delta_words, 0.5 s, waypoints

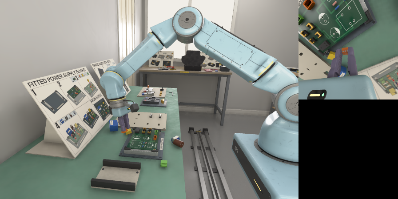R -94 321 660, 20 97 -12, -53 1 -85, 15. Camera 383, 1 29 96, 100 -2 0

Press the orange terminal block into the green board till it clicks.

R right 85 up 5 near 10 tipnear 15 ccw 17 tipright 36 close 15
